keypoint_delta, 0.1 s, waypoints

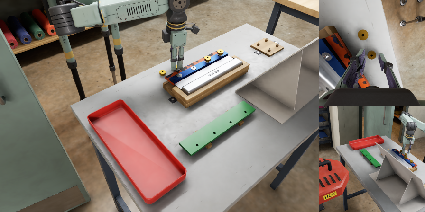R 52 566 774, 0 100 0, -26 0 97, 36. Base. Camera 603, -1 73 69, 100 1 0

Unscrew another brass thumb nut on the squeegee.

R500450500472500500528500500 B500500500
